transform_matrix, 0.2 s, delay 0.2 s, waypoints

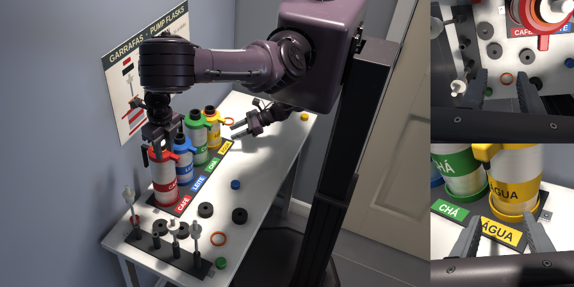R 342 -141 83, 75 44 -49, 50 -87 0, 50. L 363 301 331, 0 0 -100, -17 -99 0, 36. Base. Camera -156 964 1111, 35 -66 -67, -89 -47 0
right matrix: 0.424 0.501 0.755 0.342 0.244 -0.866 0.437 -0.141 0.872 -0.002 -0.489 0.083; gripper: 0.050
left matrix: 0.985 -0.170 0.002 0.363 -0.170 -0.985 -0.004 0.301 0.003 0.003 -1.000 0.331; gripper: 0.036
base: 0.000 0.000 0.000

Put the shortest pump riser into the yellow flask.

right matrix: 0.424 0.500 0.755 0.342 0.243 -0.866 0.437 -0.141 0.872 -0.002 -0.489 0.083
left matrix: 0.986 -0.164 0.000 0.306 -0.164 -0.986 0.002 0.372 0.000 -0.002 -1.000 0.287
base: 0.000 0.001 0.000
